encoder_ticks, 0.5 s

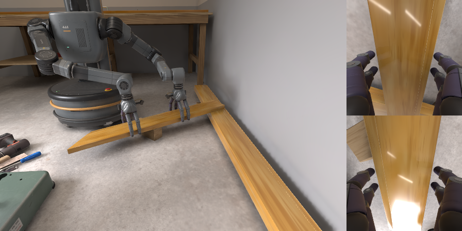R joints 61 -20 -103 66 67 -76 67, 422 335 100, -2 2 -100, 90 43 -1, 145, tips 22 -82 176, 22 82 176, -22 82 176, -22 -82 176. L joints -49 39 36 115 50 -85 16, 282 633 111, -2 2 -100, -90 -43 1, 145, tips 22 82 176, 22 -82 176, -22 -82 176, -22 83 176. Torso joints 26. Camera 1444 536 635, -91 5 -42, 6 100 -1
2740,1821,873,2801,2807,1185,2805,145,22,-82,176,22,82,176,-22,82,176,-22,-82,176,1496,2487,2460,3352,2615,1085,2231,145,22,82,176,22,-82,176,-22,-82,176,-22,83,176,26

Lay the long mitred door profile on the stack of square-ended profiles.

2753,1877,893,2868,2807,1181,2806,145,22,-82,176,22,82,176,-22,82,176,-22,-83,176,1504,2486,2438,3401,2600,1059,2280,145,22,83,176,22,-82,177,-22,-82,176,-22,82,176,26
